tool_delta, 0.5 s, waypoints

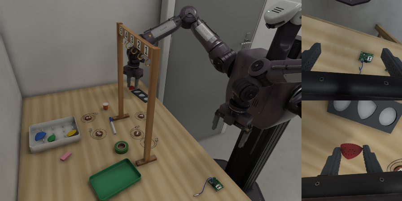R -70 590 1051, -2 100 -4, 88 0 -47, 39. L 338 519 581, 0 100 0, 63 0 -78, 110. Base. Camera 676, 4 55 84, 100 -7 0

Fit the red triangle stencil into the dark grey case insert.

R499499501500500500497 L499500500500500500500 B479543453
